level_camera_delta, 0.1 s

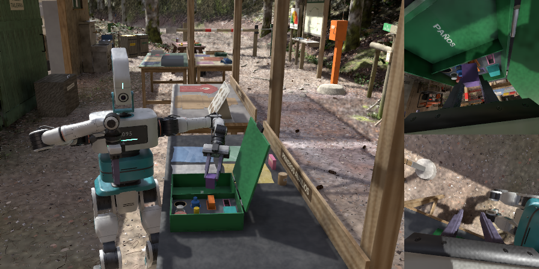R -367 705 1448, -1 100 0, -33 0 94, 51. L 48 764 1584, -18 65 -74, 97 0 -24, 43. Base. Camera 903, 0 33 94, 100 -1 0

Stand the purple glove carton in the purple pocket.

R500500500500500500500 L501501460499491500498 B500500500
